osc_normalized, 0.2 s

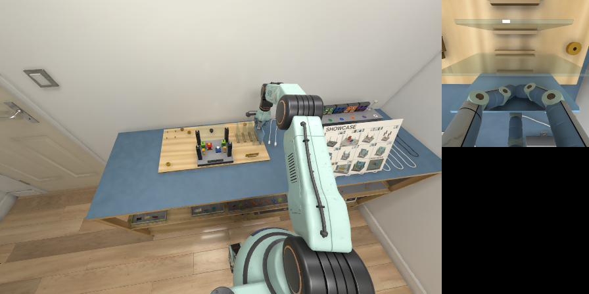R 662 -123 96, 0 0 -100, 87 -50 0, 0, tips 0 -7 146, 6 3 144, -9 6 147. Base. Head -7 53. Camera 42 200 764, 60 -8 -80, -13 -99 0

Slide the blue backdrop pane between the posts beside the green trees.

[0.000, 0.000, 0.000, 0.000, 0.000, 0.000, 0.91, 0.000, 0.006, -0.003, -0.008, -0.003, -0.008, 0.002, -0.007, -0.003, 0.000, 0.000, 0.000, 0.000, 0.000]
